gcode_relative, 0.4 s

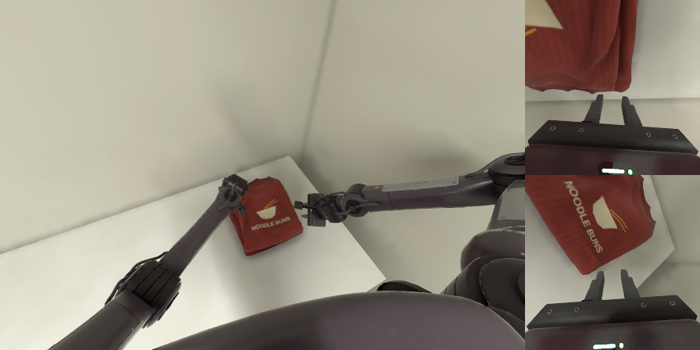R 461 -285 962, 49 8 -87, 84 -28 45, 30. L 637 -20 941, 50 9 -86, -8 100 6, 33. Base. Head -15 50. Camera 130 -22 1649, 62 -17 -77, -26 -97 0

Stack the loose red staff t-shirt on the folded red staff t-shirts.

T1 G91 G1 X0.4 Y-0.8 Z-0.4
T2 G91 G1 X13.8 Y-10.4 Z-5.5 A-2.8 B0.1 C5.0 S36.2
